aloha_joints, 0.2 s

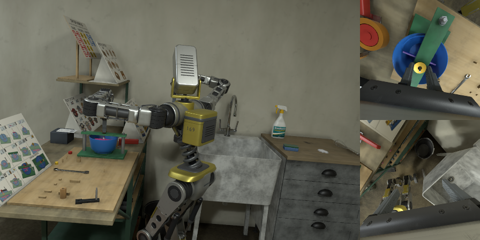R joints 3 115 22 116 -57 99 -147, 308 -349 298, 0 0 -100, 0 -100 0, 110. L joints 95 38 -87 95 -85 96 -76, 468 162 162, 0 0 -100, -73 69 0, 30. Torso joints 414. Base. Camera -757 1244 580, 54 -82 -20, -82 -56 9
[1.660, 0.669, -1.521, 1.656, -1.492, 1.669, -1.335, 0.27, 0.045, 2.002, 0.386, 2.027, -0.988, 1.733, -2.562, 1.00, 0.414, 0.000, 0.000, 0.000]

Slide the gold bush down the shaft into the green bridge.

[1.647, 0.671, -1.527, 1.661, -1.504, 1.656, -1.332, 0.00, 0.045, 2.002, 0.386, 2.027, -0.988, 1.733, -2.562, 1.00, 0.414, 0.000, 0.000, 0.000]
